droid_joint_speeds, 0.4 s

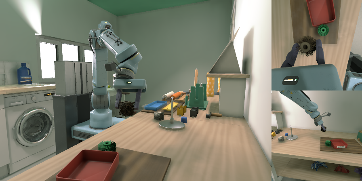R joints 54 24 21 95 -60 50 -125, 471 -422 984, 14 -56 -82, -97 -24 1, 50. Torso joints 387. Camera 748 -856 1091, -45 89 -12, 89 45 0

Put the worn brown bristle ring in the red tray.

[0.17, 0.40, -0.13, -0.47, 0.05, 0.01, -0.20, 0.43, 0.000]
